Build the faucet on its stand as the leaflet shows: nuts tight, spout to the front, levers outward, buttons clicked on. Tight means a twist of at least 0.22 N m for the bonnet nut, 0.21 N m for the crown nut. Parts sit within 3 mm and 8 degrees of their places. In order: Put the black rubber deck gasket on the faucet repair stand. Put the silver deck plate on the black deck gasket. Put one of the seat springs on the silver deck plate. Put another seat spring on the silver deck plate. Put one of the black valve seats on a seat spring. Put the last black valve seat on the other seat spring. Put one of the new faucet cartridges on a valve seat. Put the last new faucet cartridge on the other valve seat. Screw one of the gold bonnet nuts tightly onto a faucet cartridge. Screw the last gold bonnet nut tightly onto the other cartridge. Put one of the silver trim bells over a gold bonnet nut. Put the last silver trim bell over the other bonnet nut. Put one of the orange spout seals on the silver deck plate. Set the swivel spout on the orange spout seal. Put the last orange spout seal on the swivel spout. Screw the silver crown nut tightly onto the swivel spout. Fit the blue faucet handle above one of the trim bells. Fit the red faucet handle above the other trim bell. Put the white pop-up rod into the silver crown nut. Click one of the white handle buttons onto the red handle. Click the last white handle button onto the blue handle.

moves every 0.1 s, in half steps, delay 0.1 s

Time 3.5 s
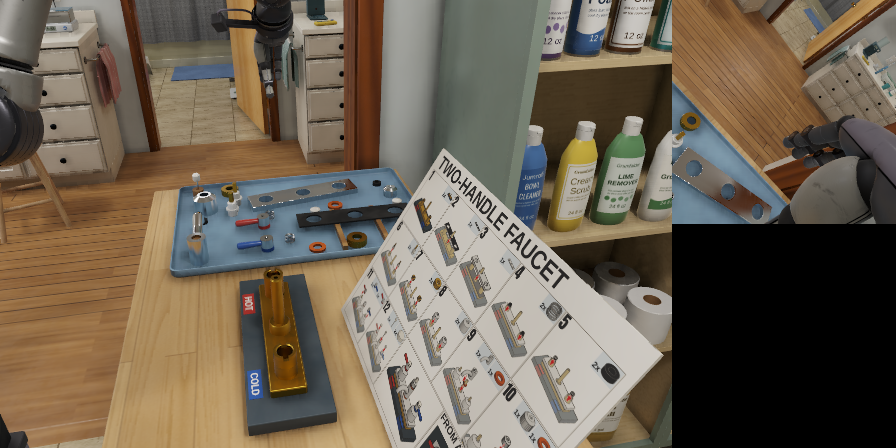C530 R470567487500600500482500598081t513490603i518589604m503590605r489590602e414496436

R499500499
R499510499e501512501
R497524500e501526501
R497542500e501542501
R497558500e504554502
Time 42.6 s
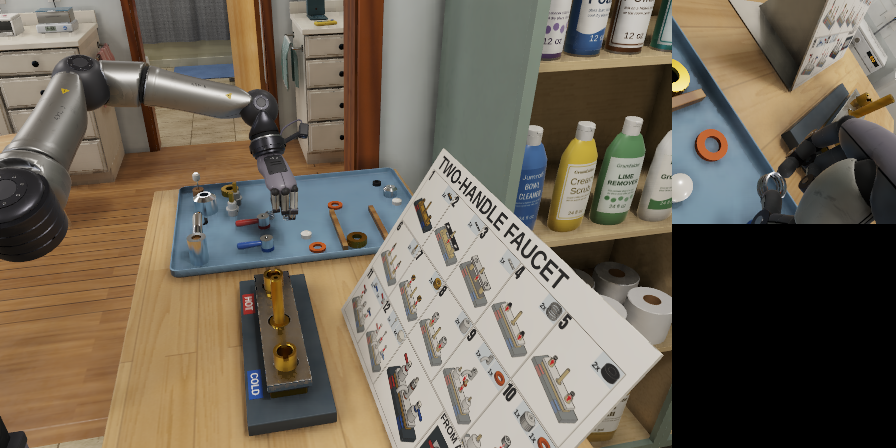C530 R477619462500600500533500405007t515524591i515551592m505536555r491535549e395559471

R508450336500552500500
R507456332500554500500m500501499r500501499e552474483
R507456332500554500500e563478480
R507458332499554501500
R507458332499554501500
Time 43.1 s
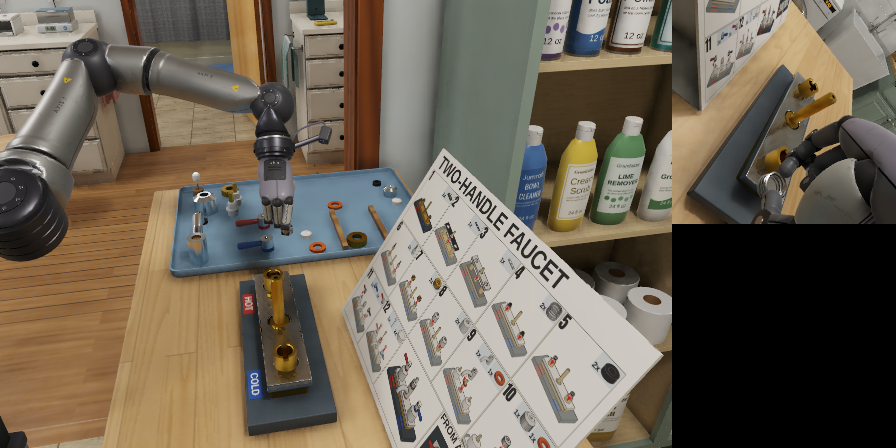C530 R480610430500600501498501400007t515524591i515551592m505537554r491536548e405553467

R507458332499554501500
R508458330499554499500
R508460330499554499500
R508470330499554499500
R506490335497552500500
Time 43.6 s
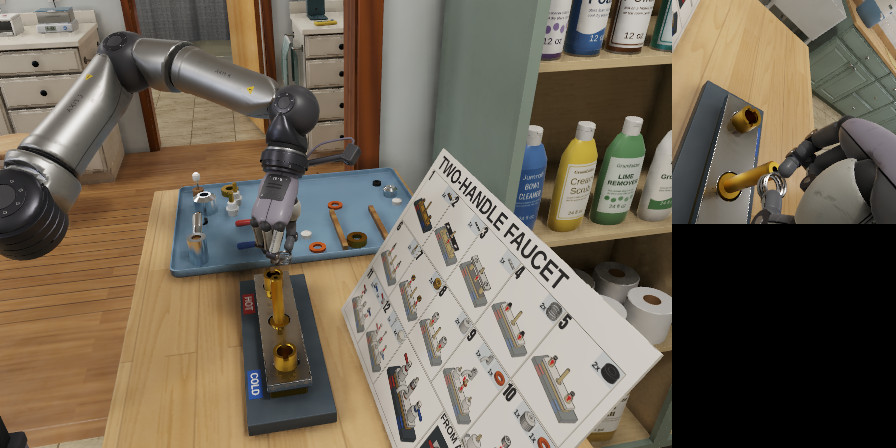C530 R482603399500600501463501407007t515524591i515551592m505537554r491536548e424550458

R504534361499544501500
R501574394499534501500
R500592435499522499500
R497588467499512499500
R498560489
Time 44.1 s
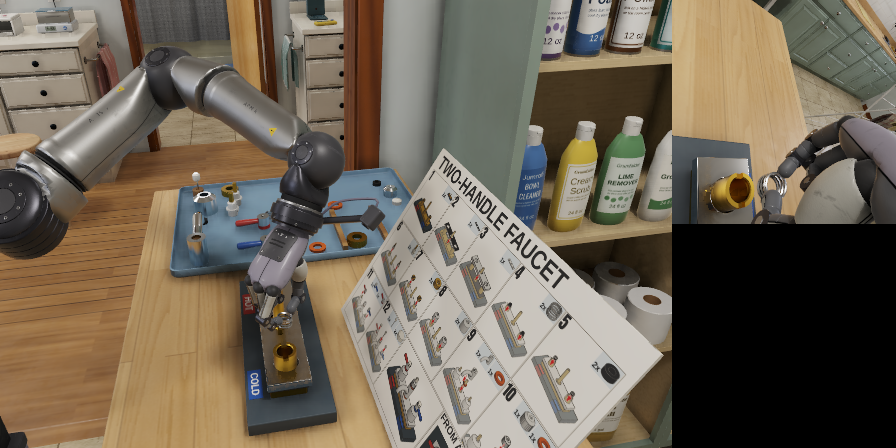C530 R483614378500600500443500418007t515524591i515551592m505537554r491536548e440555448

hold
hold
hold
hold
hold
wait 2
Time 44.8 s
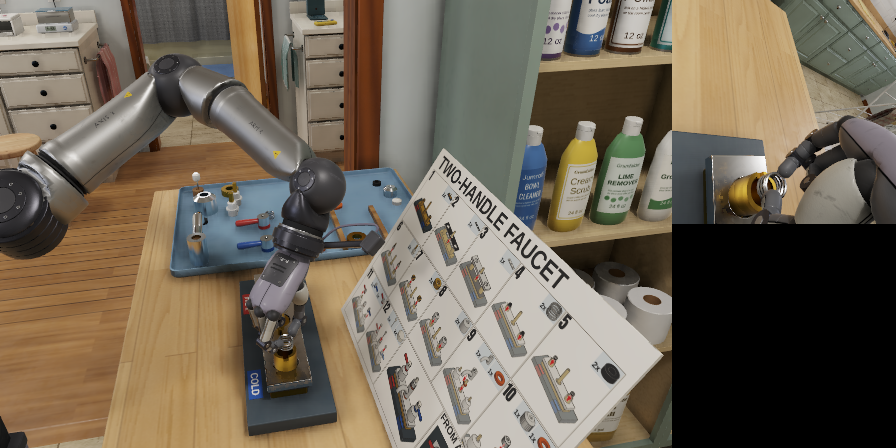C530 R483618378500600500443500418007t515524591i515551592m505537554r491536548e441556448

R499498501
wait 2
R497500503503500497500
R496500501503500494500
R494500500506500492500
R494500500506500489500
R494500500506500489500
R494500500506500489500
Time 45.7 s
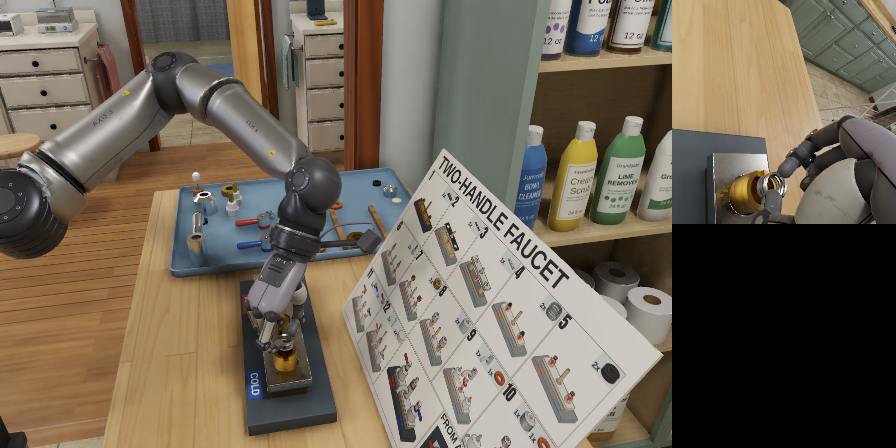C530 R483619378504600503443505418007t515524591i515551592m505537554r491536548e440554448

R494504500506500492500
R497506500505500493500
R497506500
hold
hold
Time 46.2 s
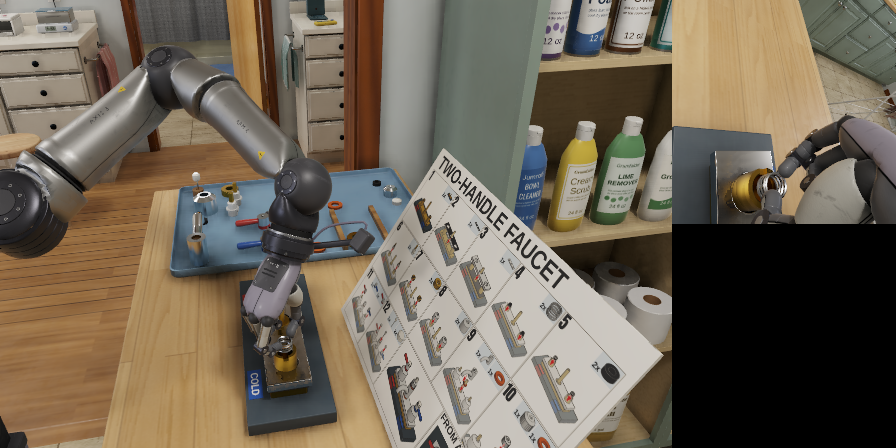C530 R483620378509599506443510418007t515524591i515551592m505537554r491536548e439553447

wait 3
R497500500
R497502500
R497504500
R497506500
R497506500
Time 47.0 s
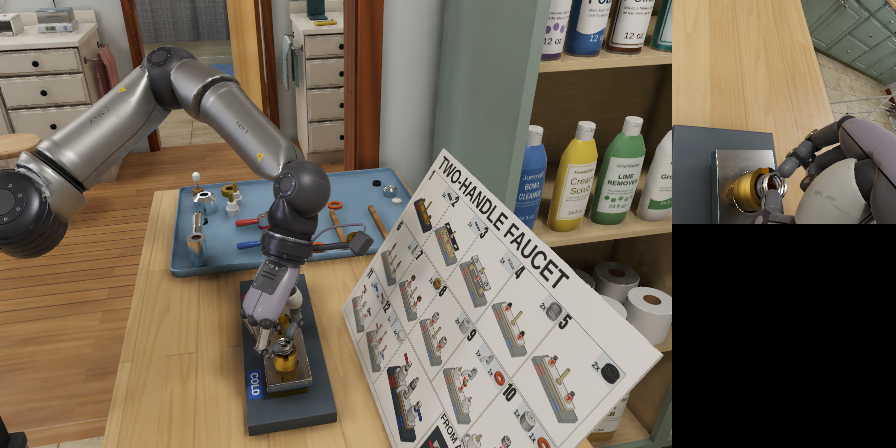C530 R482620378509599506443510418007t515524591i515551592m505537554r491536548e440553447

hold
hold
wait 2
Rt500502499i501498499
R499498501501502499500t501500500i500499500
Rt500498500i500502500
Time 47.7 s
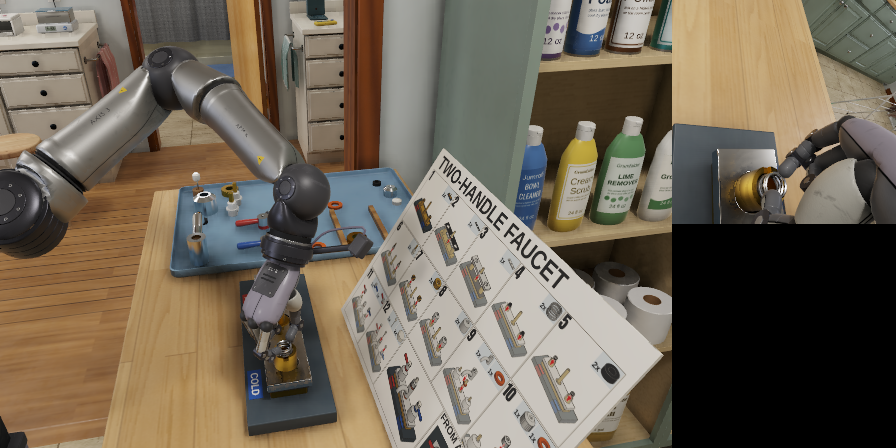C530 R482621378509599506443510418007t515524591i515552592m505537554r491536548e440553447

R499496501t499497500i499503500
R497484500500500500500t499495501i499505500
R497472500t499495500i499507500m500499503r500499502
R497472500500498500500t500498500m500500505r500499504
Rm500500505r500498505
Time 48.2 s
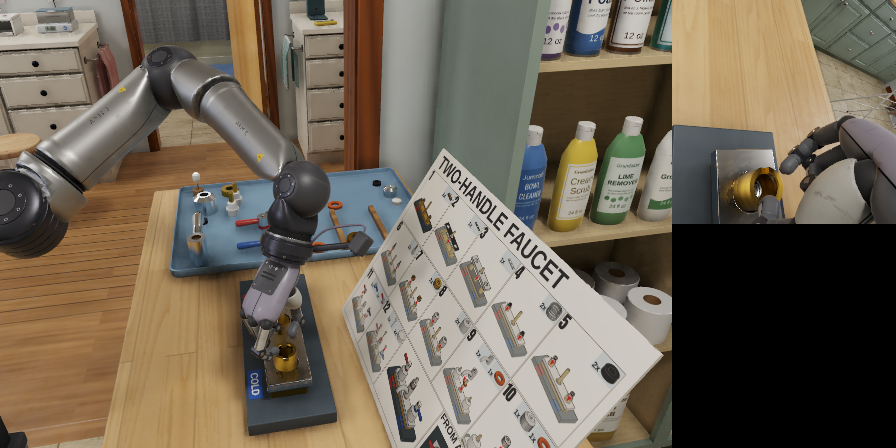C530 R482619378510599506443511419016t514519591i514558592m505537556r491535549e439553448

Ri500501499m500500505r500499505
hold
Rr500500502
Rm500500501
R497494500t500499499i500501500m500500501r500500501
R499472501
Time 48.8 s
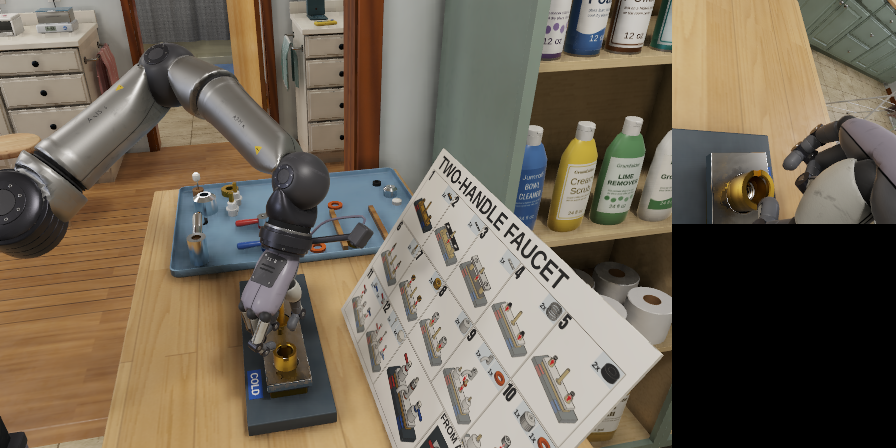C530 R482617378510599507443511418016t514519591i514560591m505537562r491534555e439552448

R498442504500498500500t500499500
R496408520500490503500
R491390543500476503500
R486410583501456507500
R480446621500438508500
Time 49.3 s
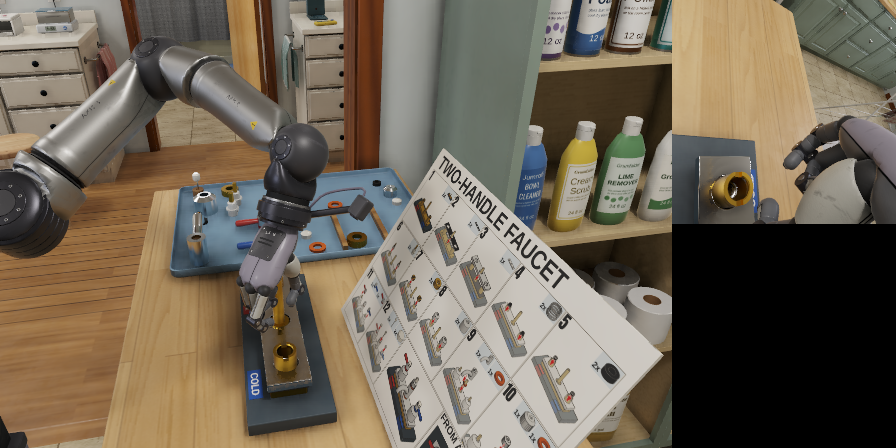C530 R482604382508599507449510415017t514518591i514561591m505537562r491534555e432548451

R477488648499424511500
R477518659499418511500
R475534660498416513500
R474542662498416513500
R474544662495416513500
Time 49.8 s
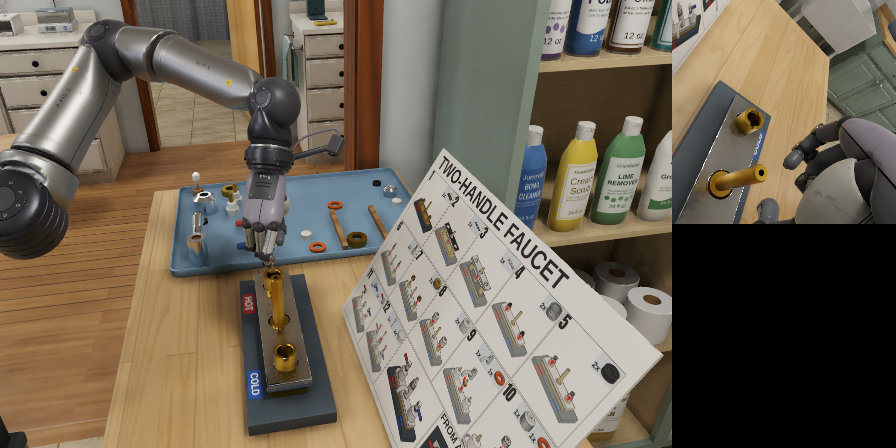C530 R478603409497600508495508400018t514518591i514561591m505537562r491534555e409546461

R475544663494416511500
R475544663492416510500
R475544663492416510500
R474544664491416508500
R472544663491416508500
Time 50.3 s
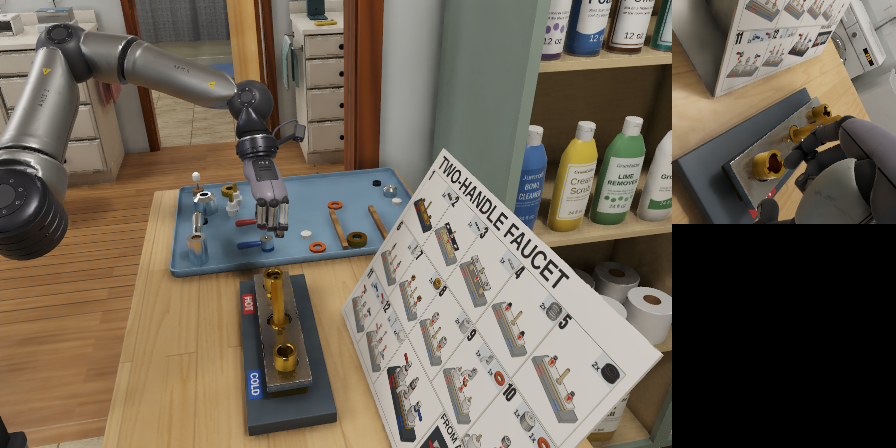C530 R473612440488599498548504412018t514518591i514561591m505537562r491534555e391549465

R472544663491416505500
R472544663491416505500
R471544664490416504500
R472544663490416504500
R471544656490418501500
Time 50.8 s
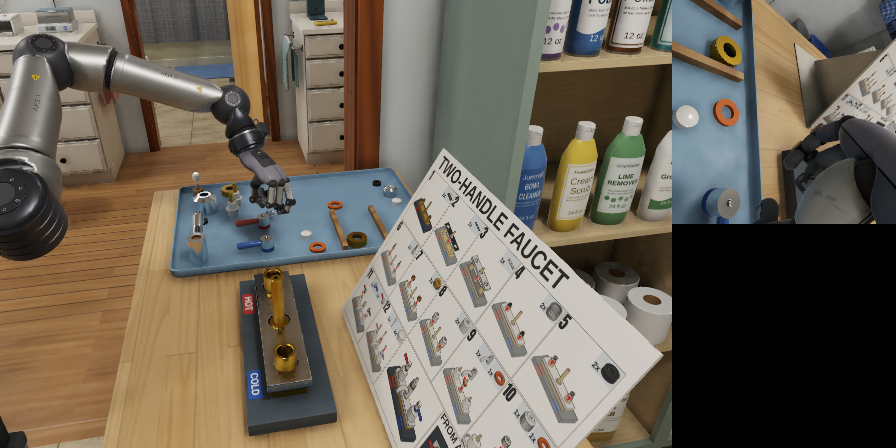C530 R468621471489598484587502451018t514518591i514561591m505537562r491534555e383554467

R473546643492424500500
R479552608494444500500
R485556570497464500500
R493544534
hold
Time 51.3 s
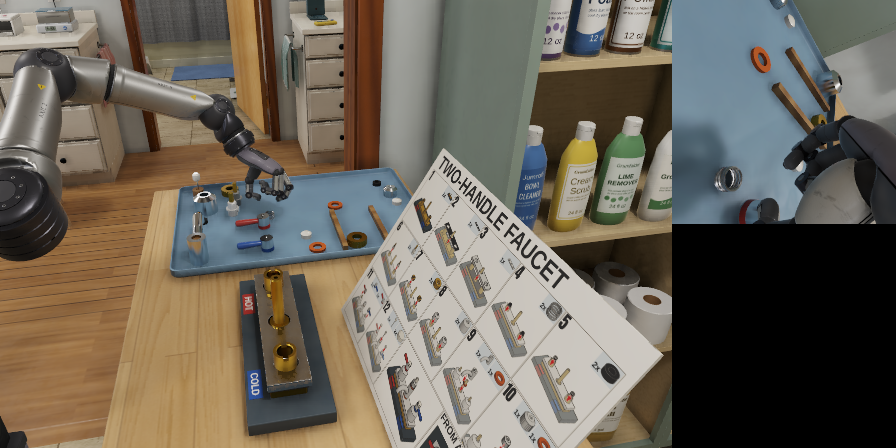C530 R464632494497597475600501490018t514518591i514561591m505537562r491534555e382560470

hold
hold
hold
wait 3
R499498496
hold
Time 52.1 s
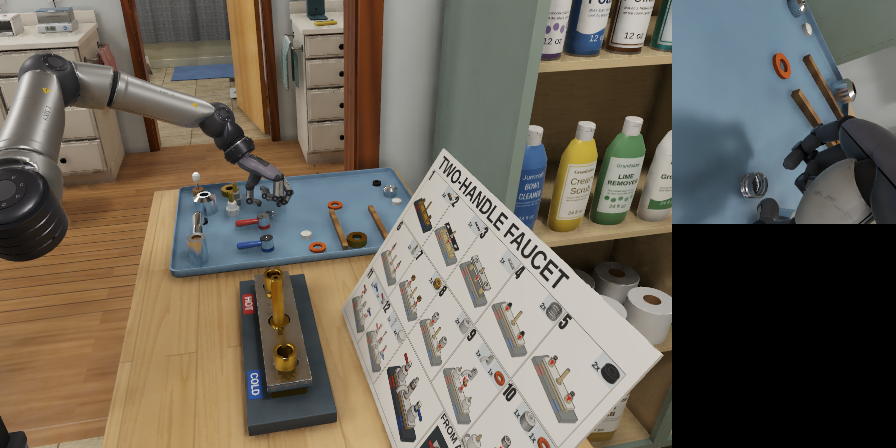C530 R464633494497597476600501491018t514518591i514561591m505537562r491534555e382560470

hold
hold
R496506498499498499500
R496516498
R496526498
R499528499501500499500
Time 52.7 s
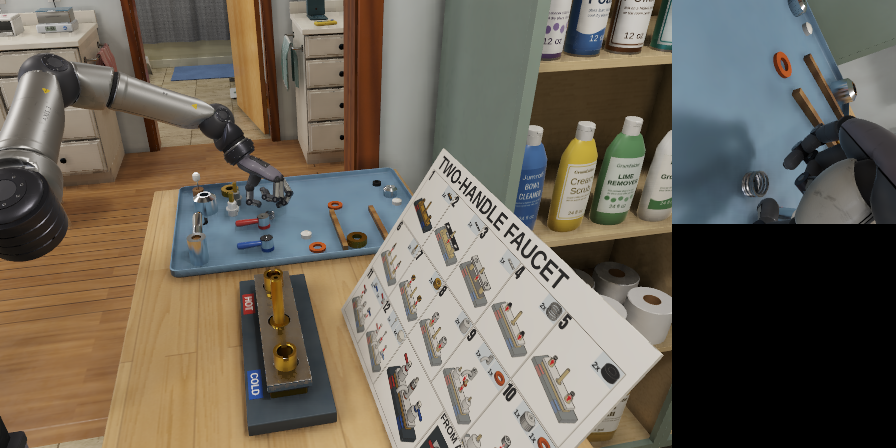C530 R464634494498597475600500492018t514518591i514561591m505537562r491534555e382561471

R499520499
hold
hold
hold
hold
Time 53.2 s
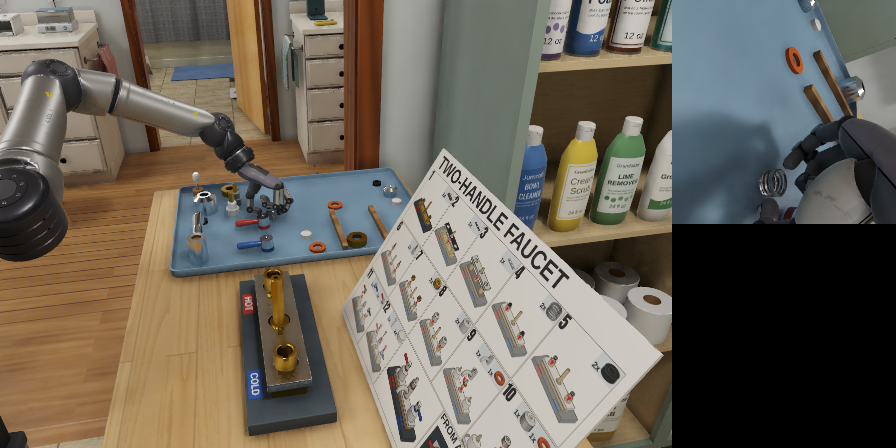C530 R464638494498597476600500492017t514518591i514560591m505537562r491534555e382563471

Rt500505500i500495500
hold
hold
Ri500495500
Rt500501500
Rt500502500i500495500
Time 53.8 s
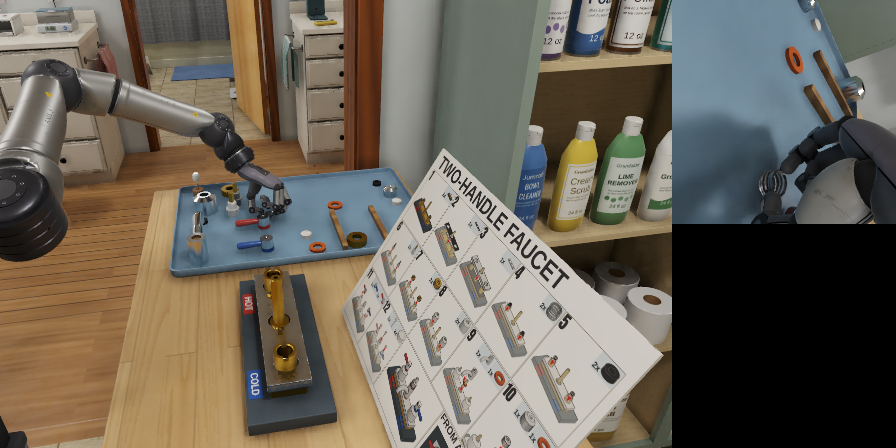C530 R464638494498597476600500492009t514523591i515554592m505537562r491534555e382563471

Rt501503500i501495500
Rt500499499i500499499
Rt500502498i500498498m500500499r500500499
Rt500503498i500497498m500500497r500500497
R499492499
R499476499t501503499i501496499m500500497
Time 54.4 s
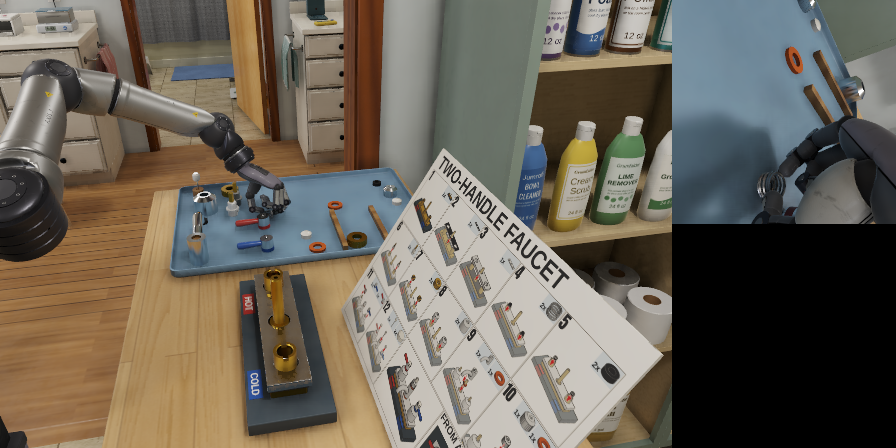C530 R464638494498597476600500492007t514525590i515552591m505537560r491534554e382563471

R501454489500504500500m500500497r500500498
R503430473500514500500r500500498
R507424442500532500500t500504499m500500497r500500498
R512434406500552500500
R516450375500570500500m500500498r500501498
